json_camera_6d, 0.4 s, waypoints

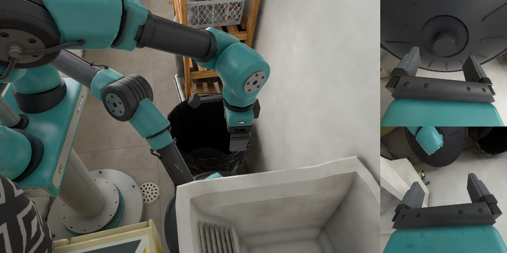R 113 8 672, 4 63 78, -4 -78 63, 94. L 114 314 971, 19 63 75, 14 -78 61, 94. Camera 1511, -4 -63 -78
{"right": {"position": [0.113, 0.008, 0.672], "rotation": [-0.998, 0.055, 0.008, -0.038, -0.777, 0.628], "gripper": 0.094}, "left": {"position": [0.114, 0.314, 0.971], "rotation": [-0.972, 0.011, 0.235, 0.139, -0.778, 0.613], "gripper": 0.094}}

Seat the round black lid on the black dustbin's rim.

{"right": {"position": [0.113, 0.008, 0.672], "rotation": [-0.998, 0.055, 0.008, -0.037, -0.777, 0.628], "gripper": 0.094}, "left": {"position": [0.115, 0.321, 0.980], "rotation": [-0.972, 0.012, 0.236, 0.139, -0.777, 0.614], "gripper": 0.090}}
